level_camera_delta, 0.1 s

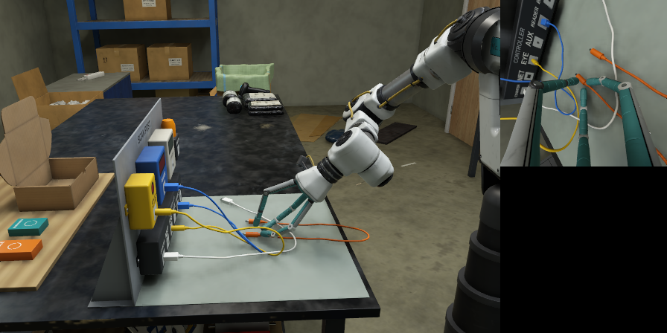R 22 515 924, -70 71 8, 71 70 -7, 16, tips 0 -18 199, 11 7 199, -12 7 199. Camera 541, -1 36 93, 100 2 0

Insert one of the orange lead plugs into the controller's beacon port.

R492512501500500500501t500500500i500501500m501500500
